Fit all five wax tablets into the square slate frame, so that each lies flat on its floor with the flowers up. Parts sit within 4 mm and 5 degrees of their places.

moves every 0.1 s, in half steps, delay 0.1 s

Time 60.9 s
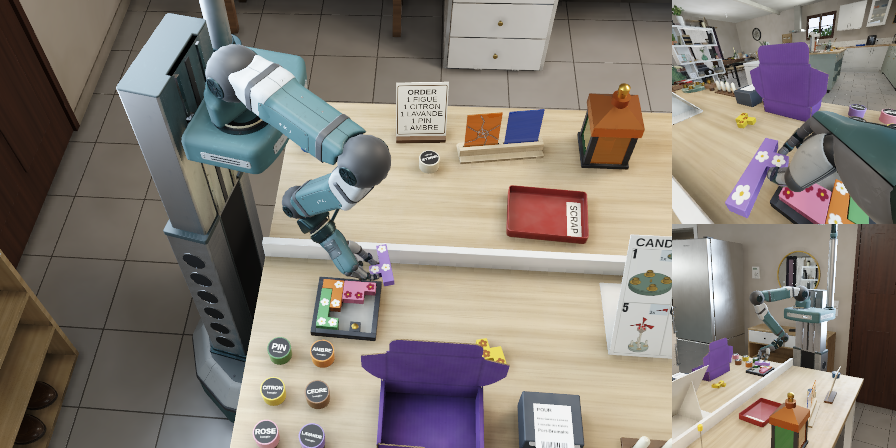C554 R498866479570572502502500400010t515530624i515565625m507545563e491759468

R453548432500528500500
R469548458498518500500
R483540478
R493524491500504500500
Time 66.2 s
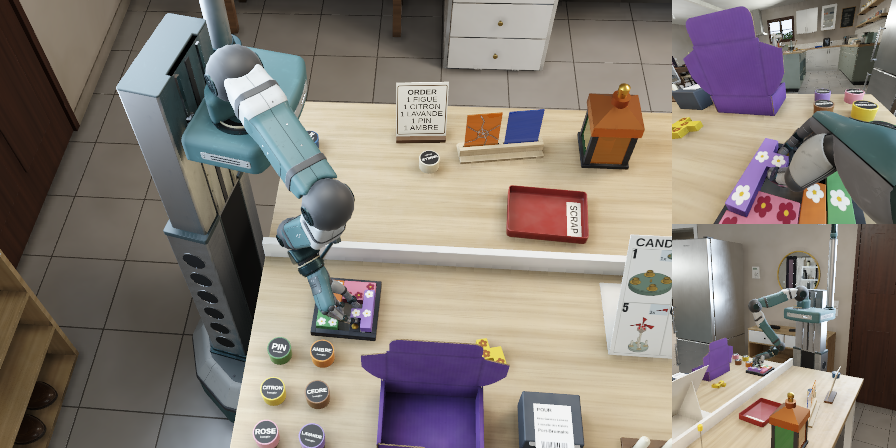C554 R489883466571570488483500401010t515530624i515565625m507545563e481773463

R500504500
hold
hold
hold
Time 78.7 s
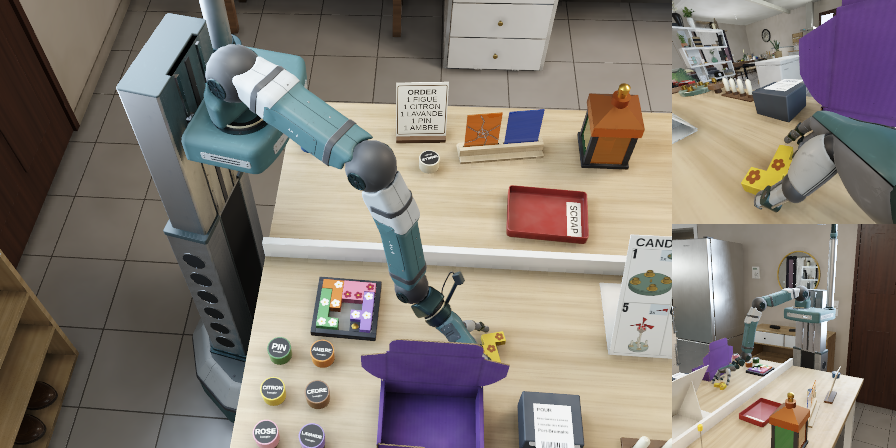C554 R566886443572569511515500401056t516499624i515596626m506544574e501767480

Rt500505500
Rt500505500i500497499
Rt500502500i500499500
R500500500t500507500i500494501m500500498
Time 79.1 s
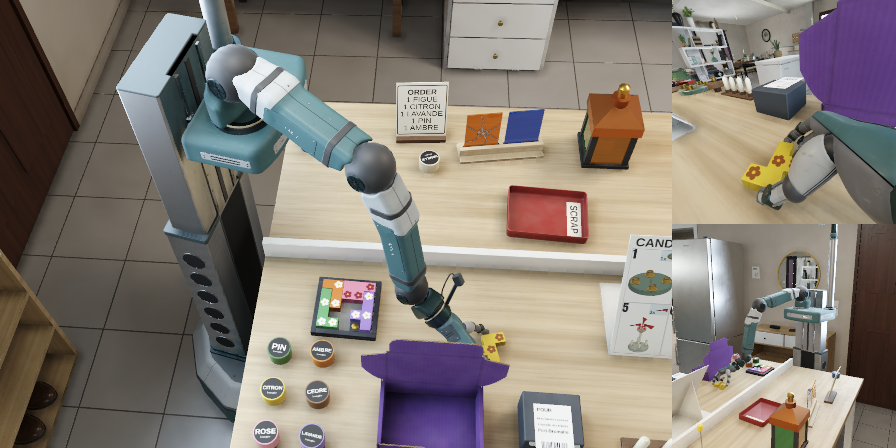C554 R566887443572568511515500401050t515504624i515594625m506544574e501769481

Rt501512500i501488501m500500497
Rt501513500i501486501m500500497
R500500500500498502500t501514500i501485501m500500497
R502498500497492517500m500500497
R506496499493482531500t500515500i500486500m500500497
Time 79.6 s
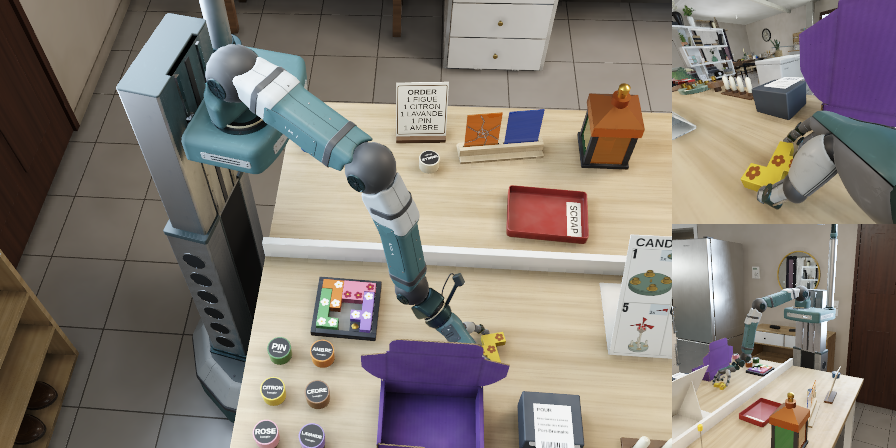C554 R566887443571570511516500401048t515505624i515592626m506544570e501769481

R508496499489470544500m500500497
R510496498486462551500
R508496499485462545500m500500497
R504498499488472530500
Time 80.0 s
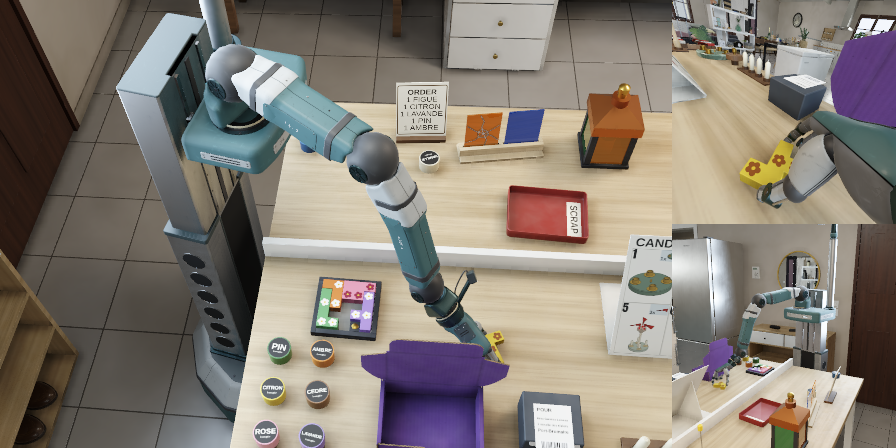C554 R567887443540590517540500408048t516505624i515592625m506544567e503760480

R498500500503506491500t499514500i501486501m500500497
R488500502516538459500
R467488507516536461500
R446472514507520481500m500501499
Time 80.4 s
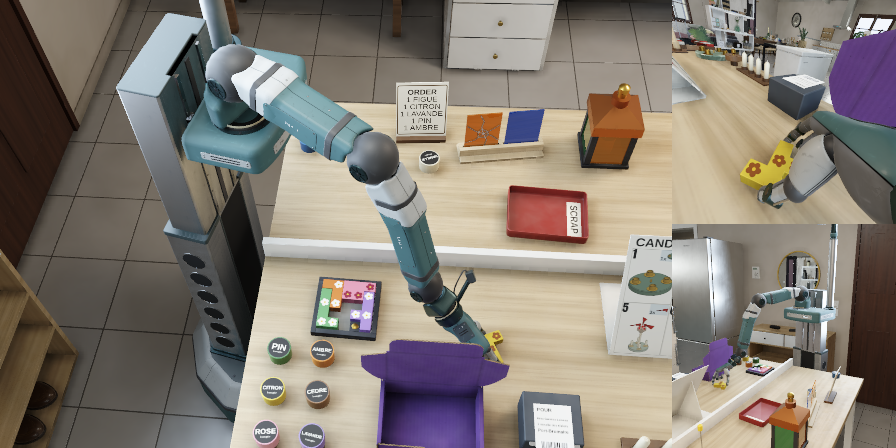C554 R566886443552584516529500404048t515505624i515592626m506544564e502761480

R419464523501510496500
R394468533500508500500
R378472535500510500500
R372476538500512500500
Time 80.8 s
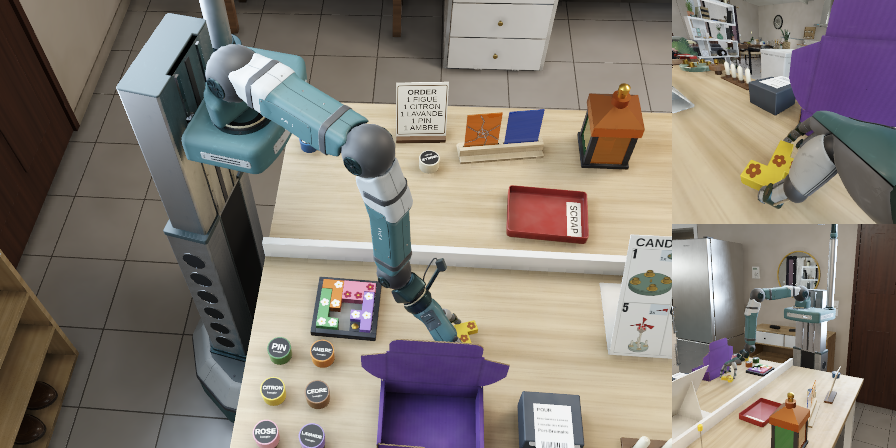C554 R544879449557582512521500402048t514505624i515592626m506545563e499750476

R370480538500514500500
R371484540500514500500
R371486540500516500500
R369490540500518500500
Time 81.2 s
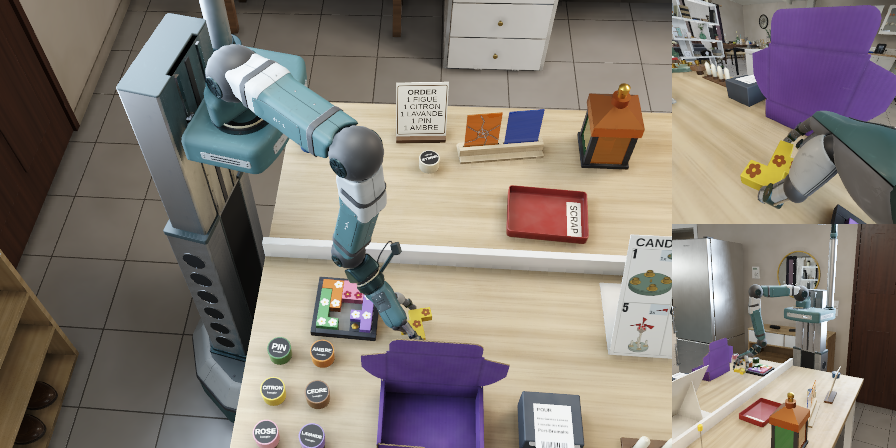C554 R518875457558581506510500401048t514505624i515592626m506545563e493747470

R369494540502520500500
R372498538502522500500
R390504533500522500500
R409510528500520500500
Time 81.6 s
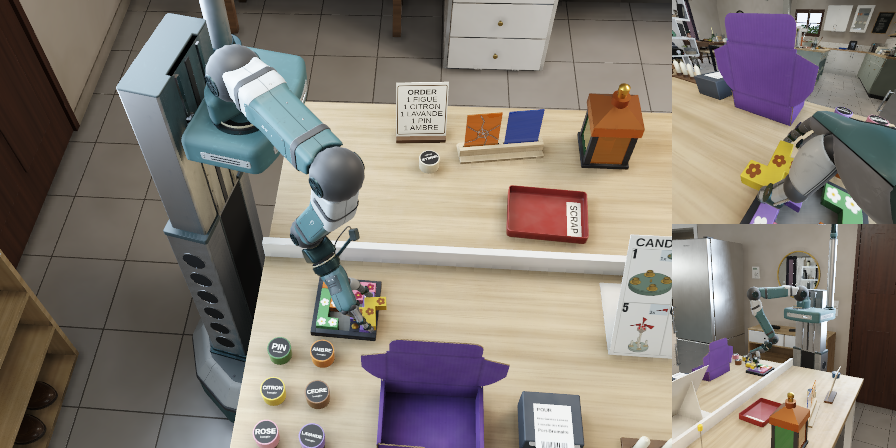C554 R492874464558581497495500400048t514505624i515592626m506545563e483754461

R436516520500514500500
R459518512500510500500
R481514505
Rt502514500
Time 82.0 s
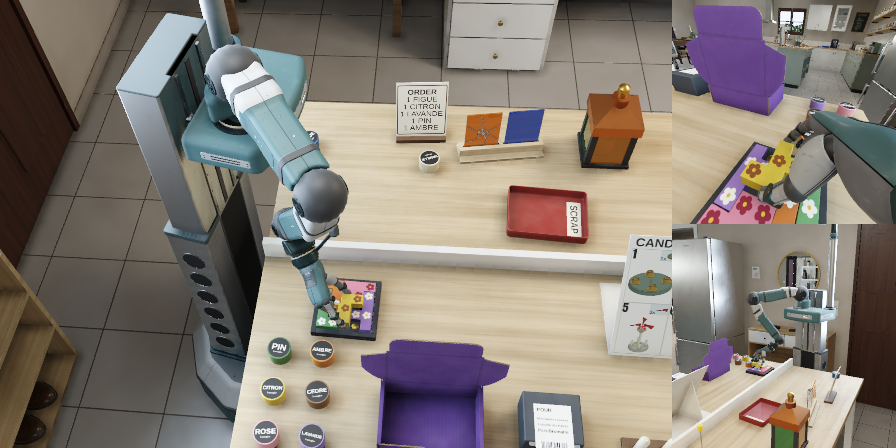C554 R483877467558581493487500401048t514505624i515592626m506545563e478762458

hold
hold
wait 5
R500500500
R500504502
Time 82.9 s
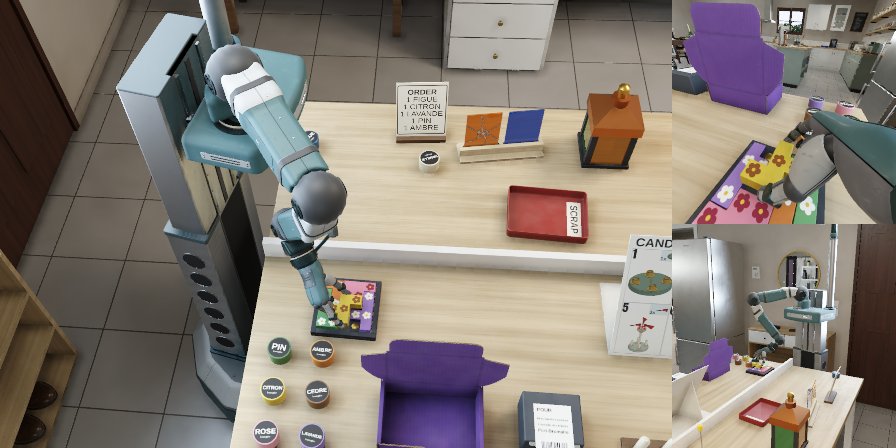C554 R483877467558581493488500401048t515505625i515592626m506545563e478762458

R500508502500498502500
R500510502
R500510500
R500510502
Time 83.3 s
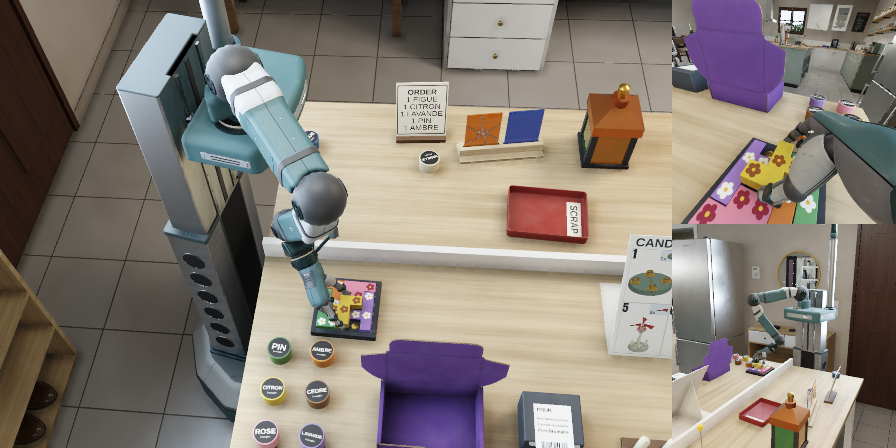C554 R483879467557582493488500401048t515505625i515592626m506545563e478764459

R498510502500500498500
R498508502
hold
R500500500500500500500
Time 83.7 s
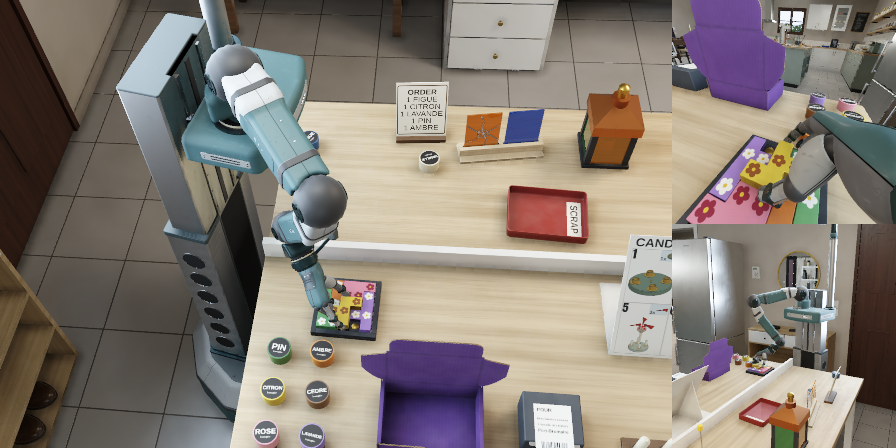C554 R483881468557582493488500401048t515505625i515592626m506545563e478765459

hold
Rt500512500i500487501
Rt500505500i500494500
R500498500t500499500i500501500
Rt500497500i500503500
R500498500t500496500i500504500
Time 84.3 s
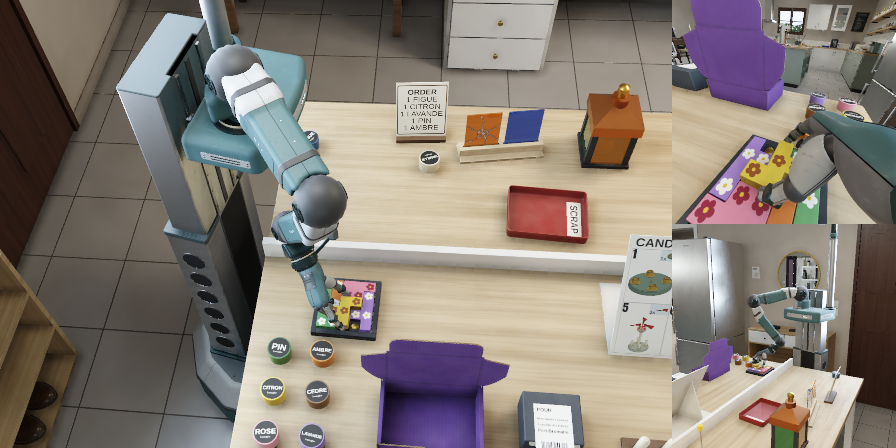C554 R483881467557582493488500401051t515504624i515594625m506545563e478765459

R500496500t500490500i500507500m500499504
R500492500i500504500m500500506
R500490500m500500506
R500490500m500500506
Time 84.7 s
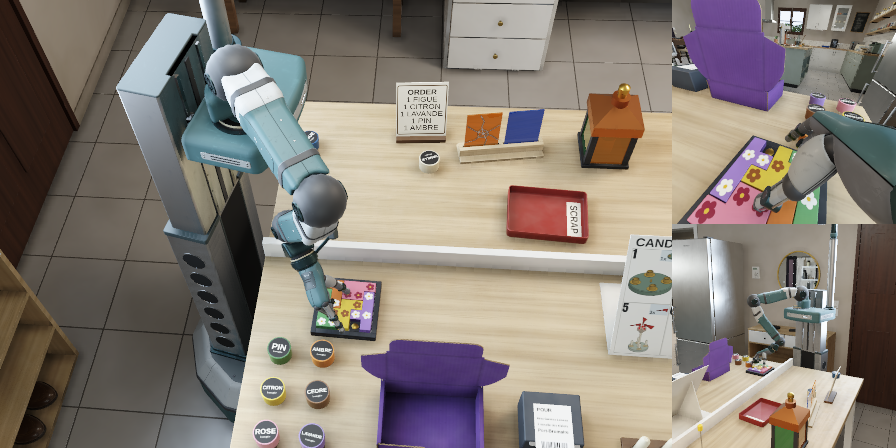C554 R483880467557582493488500401063t515495625i515601625m506544566e478765459

Rm500499505
Rm500499504
hold
hold
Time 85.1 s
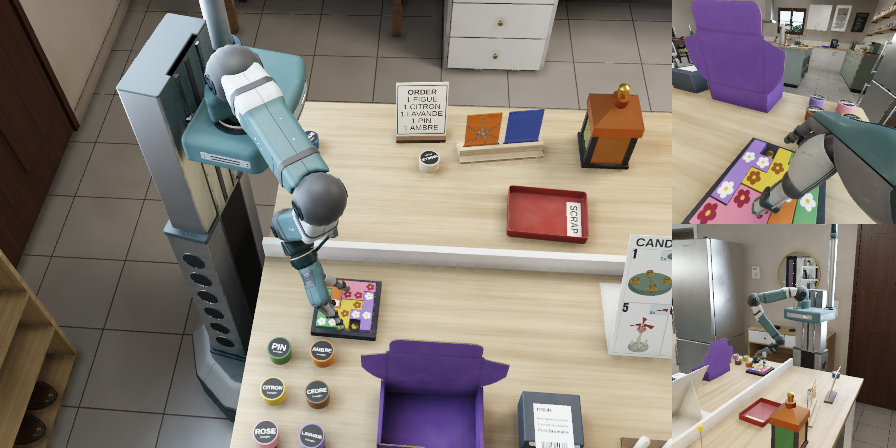C554 R483879467557582493488500401062t515493624i515596626m506543573e478763459

R504480497492496501500
R507460493484492500500
R514442484474488502500
R521434477468486501500
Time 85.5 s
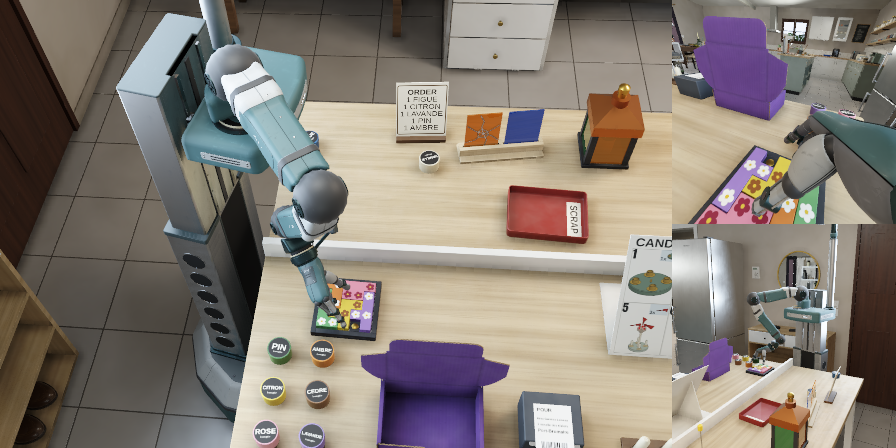C554 R484873466557581489492493401062t515493624i515596626m506543574e478762459

R526432472472488500500
R526438470480492501500
R522448472490496502500
R517462479496498499500
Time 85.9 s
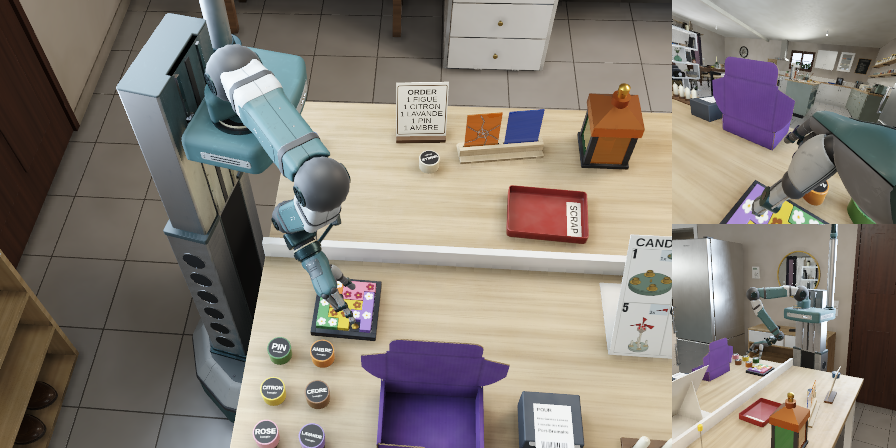C554 R489859459558579480500475403062t515493624i515596626m506543574e480750459

R510478488
hold
hold
hold
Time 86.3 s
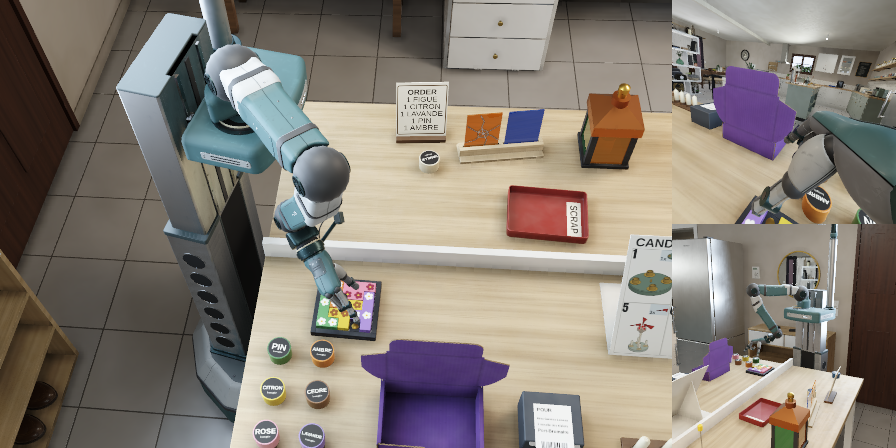C554 R490856458558579479500474403062t515493624i515596626m506543574e480746459

hold
hold
hold
hold
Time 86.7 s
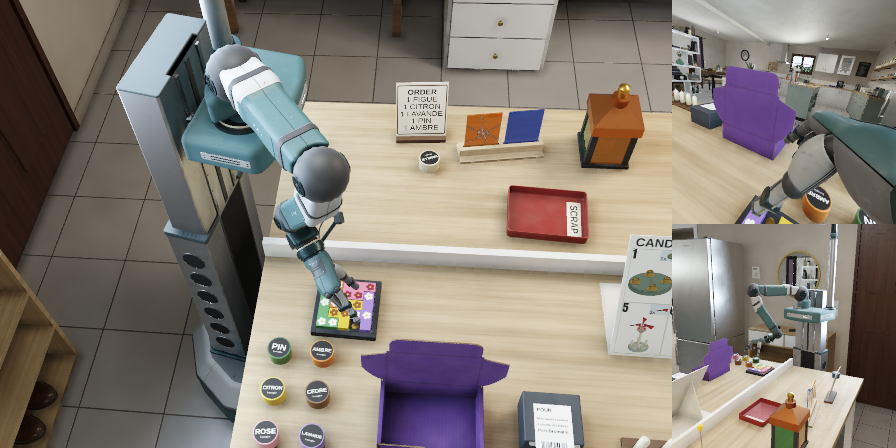C554 R490856458558579479500474403062t515493624i515597626m506543574e480747459

hold
hold
hold
hold
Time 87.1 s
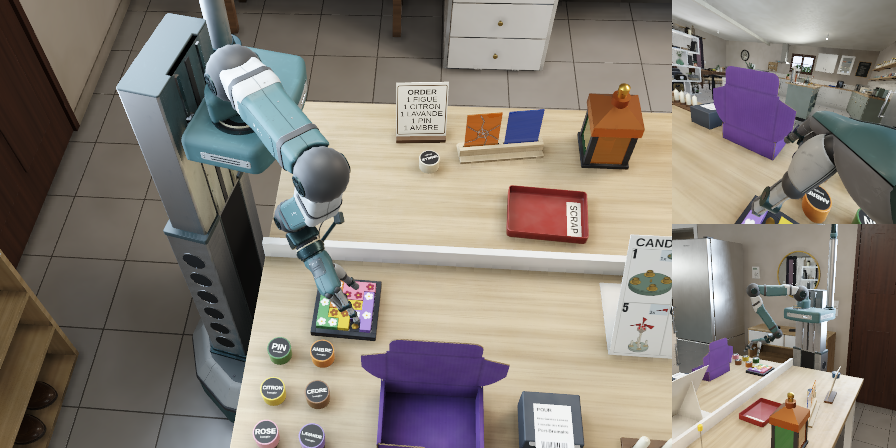C554 R490856458558579479500474403062t515493624i515597626m506543574e480747459

done
